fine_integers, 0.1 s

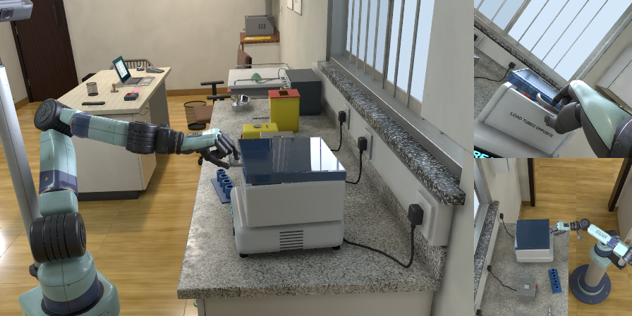R 268 389 225, 42 49 -77, 50 58 64, 9, tips 15 30 124, 15 64 125, 7 44 74, -10 40 66, -22 39 59. Camera 1037 -322 666, -67 64 -38, 70 71 -5
26771,38861,22460,9496,25792,9352,890,1515,3011,12415,1544,6413,12531,667,4390,7420,-982,3989,6606,-2168,3887,5921

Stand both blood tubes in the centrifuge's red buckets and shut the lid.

26340,38312,23539,9540,25926,9111,893,1559,2959,12484,1530,6430,12530,662,4386,7426,-986,3981,6608,-2146,3883,5916
